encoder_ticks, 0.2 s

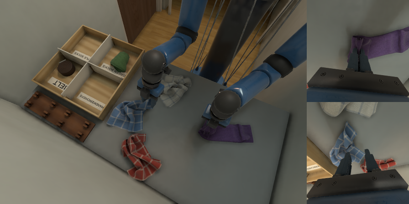R joints 9 -2 124 -1 -108 5, 442 -274 116, 24 -5 -97, 23 97 1, 39. L joints -33 9 101 -5 -112 23, 423 9 60, 1 8 -100, 15 99 8, 8. Torso joints 656. Base. Camera 660 -139 731, -33 -17 -93, -36 93 -4
2146,2024,3460,2038,820,2101,39,1667,2155,3194,1995,774,2313,8,656,0,0,2048

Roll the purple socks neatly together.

2146,2024,3460,2038,820,2101,39,1619,2177,3160,1962,772,2302,8,656,0,0,2048
